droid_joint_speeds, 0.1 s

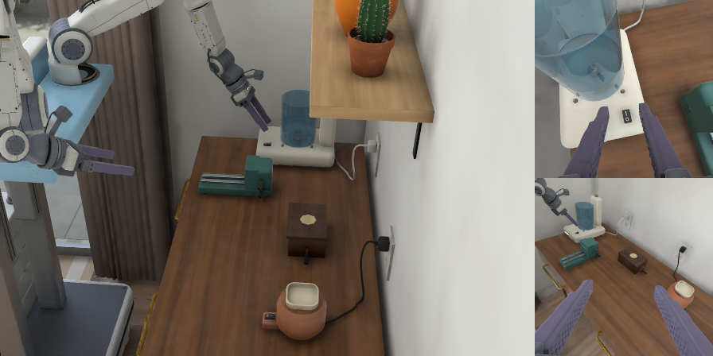R joints 72 13 139 58 74 22, 540 -312 1156, 67 56 -49, 67 -74 7, 80. L joints 24 57 104 125 22 28, 817 338 888, 57 -7 -82, -12 -99 0, 39. Torso joints 805. Camera 922 -1484 1957, -4 82 -57, 100 6 2

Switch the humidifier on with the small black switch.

[0.00, 0.00, 0.00, 0.00, 0.00, 0.00, 0.00, 0.01, 0.04, -0.01, 0.05, 0.03, -0.07, 0.52, 0.000]
